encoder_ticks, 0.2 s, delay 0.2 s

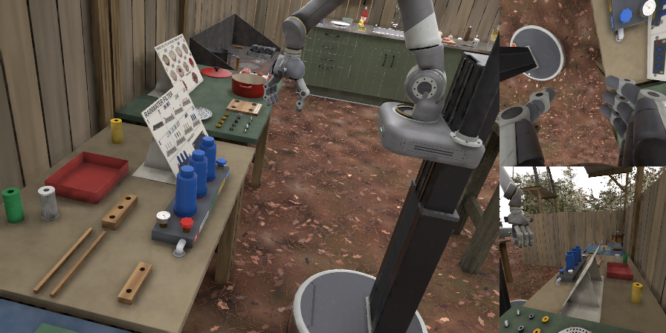R joints 13 20 -5 118 -10 49 -14, 503 -136 307, 0 0 -100, 95 -31 0, 87, tips 0 -63 176, 30 48 178, 0 48 178, -30 48 178. Torso joints 931. Base. Camera 408 1335 813, 11 -87 -48, -97 -19 12
2191,2275,1990,3387,1930,2610,1889,87,0,-63,176,30,48,178,0,48,178,-30,48,178,931,0,0,2048

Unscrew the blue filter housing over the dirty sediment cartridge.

2043,2286,1907,3388,1974,2604,2389,65,0,-46,176,30,41,178,0,41,178,-30,41,178,931,0,0,2048
